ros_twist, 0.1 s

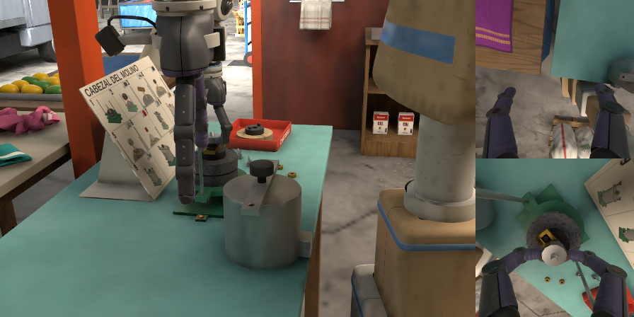R 428 -265 139, 0 0 -100, 61 -79 0, 37, tips 0 -27 130, 0 26 131. L 392 339 328, 0 0 -100, 0 -100 0, 126, tips 0 75 146, 0 -74 147. Base. Camera 327 846 522, 4 -93 -36, -100 -3 -3

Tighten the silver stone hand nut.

right_twist: {linear: {x: 0.000, y: 0.000, z: 0.000}, angular: {x: 0.00, y: 0.00, z: 0.00}}
right_gripper: {position: 0.028}
right_thumb: {thumb_x: 0.000, thumb_y: 0.024, thumb_z: 0.000}
right_index: {index_x: 0.000, index_y: -0.026, index_z: 0.000}
left_twist: {linear: {x: 0.000, y: 0.000, z: 0.000}, angular: {x: 0.00, y: 0.00, z: 0.00}}
left_gripper: {position: 0.126}
left_thumb: {thumb_x: 0.000, thumb_y: 0.000, thumb_z: 0.000}
left_index: {index_x: 0.000, index_y: 0.000, index_z: 0.000}
cmd_vel: {linear: {x: 0.000, y: 0.000}, angular: {z: 0.00}}
